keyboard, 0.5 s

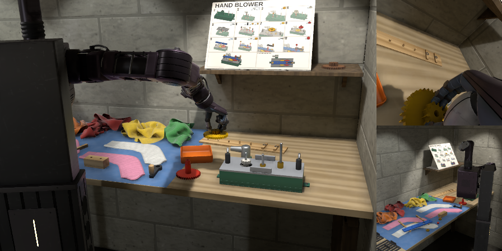R 84 422 1318, -1 100 0, 89 1 46, 24, tips 12 19 104, 20 54 105, 5 57 105, -8 36 47, -18 35 43. Base. Camera 579, -1 29 96, 100 4 0

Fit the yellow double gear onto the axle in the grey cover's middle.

> d94 f3 s67 e18 x15 thumb 2 1 1 index 0 1 1
